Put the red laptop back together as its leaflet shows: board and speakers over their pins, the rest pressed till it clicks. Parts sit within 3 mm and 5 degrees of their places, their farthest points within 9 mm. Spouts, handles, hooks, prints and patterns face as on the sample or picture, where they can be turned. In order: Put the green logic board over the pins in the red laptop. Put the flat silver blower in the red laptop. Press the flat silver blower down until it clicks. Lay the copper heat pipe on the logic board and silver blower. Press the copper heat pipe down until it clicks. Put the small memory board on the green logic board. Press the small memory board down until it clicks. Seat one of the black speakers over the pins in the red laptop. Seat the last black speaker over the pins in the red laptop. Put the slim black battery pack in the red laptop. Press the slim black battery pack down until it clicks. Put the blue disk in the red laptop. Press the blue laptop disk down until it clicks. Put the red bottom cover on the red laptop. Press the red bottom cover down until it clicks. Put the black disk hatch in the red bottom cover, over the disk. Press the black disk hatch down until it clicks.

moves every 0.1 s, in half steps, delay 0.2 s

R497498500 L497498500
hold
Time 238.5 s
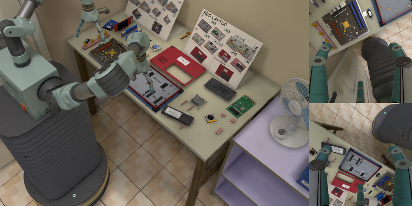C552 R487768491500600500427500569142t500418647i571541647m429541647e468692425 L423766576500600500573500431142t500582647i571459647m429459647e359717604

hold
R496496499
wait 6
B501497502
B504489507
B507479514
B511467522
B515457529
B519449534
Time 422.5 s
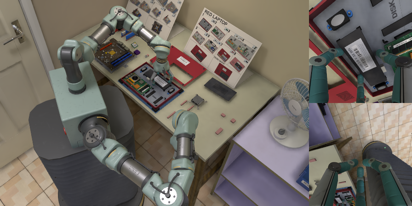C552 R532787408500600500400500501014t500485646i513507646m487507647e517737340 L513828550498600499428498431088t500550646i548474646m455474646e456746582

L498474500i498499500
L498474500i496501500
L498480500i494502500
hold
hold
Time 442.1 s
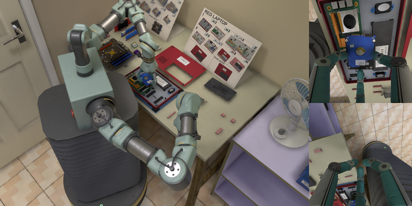C552 R536787429500600500400500502014t500485646i513507646m487507647e521737361 L498816536500600500537500593061t500539647i535477647m471483646e467741599

L544518415
L526518446
L512514473
L501508492
hold
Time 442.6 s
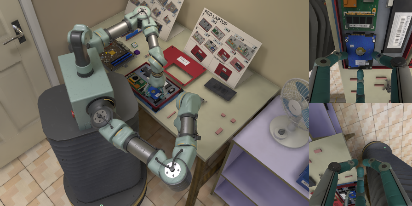C552 R536787429500600500400500502014t500485646i513507646m487507647e520737361 L508820517500600500527499596061t500539647i535477647m471483646e486746582

hold
hold
hold
hold
L498498504
L496498506
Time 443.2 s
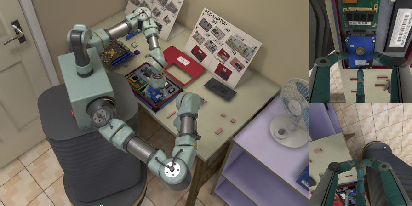C552 R536787429500600500400500502014t500485646i513507646m487507647e521737361 L509821516501600500527500596061t500539647i535477647m471483646e487747581

hold
hold
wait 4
L498500500
L498502500
L496508500
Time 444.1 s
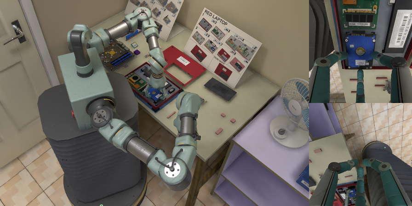C552 R536787429500600500400500502014t500485646i513507646m487507647e521737361 L508821517501600500527500596061t500539647i535477647m471483646e487747582

L496512500
L496518502
L498518502
L498514502
L498508500
